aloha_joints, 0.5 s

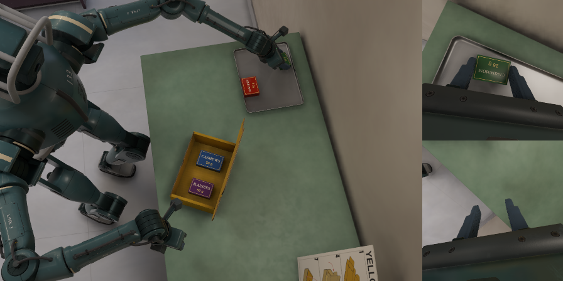R joints 111 48 -107 94 97 -81 -47, 527 -259 965, 17 0 -99, 99 1 17, 45. L joints 89 44 -115 49 75 -46 58, 667 510 826, 46 35 -81, 62 -79 1, 59. Torso joints 329. Base. Camera 710 -394 2215, -13 35 -93, 95 31 -2
[1.551, 0.766, -2.007, 0.861, 1.314, -0.801, 1.017, 0.54, 1.931, 0.845, -1.868, 1.632, 1.687, -1.411, -0.817, 0.41, 0.329, 0.000, 0.000, 0.000]

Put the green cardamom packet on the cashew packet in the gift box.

[1.730, 0.831, -2.057, 1.071, 1.291, -0.922, 1.077, 0.49, 1.934, 0.844, -1.867, 1.631, 1.689, -1.414, -0.818, 0.41, 0.327, 0.000, 0.000, 0.000]
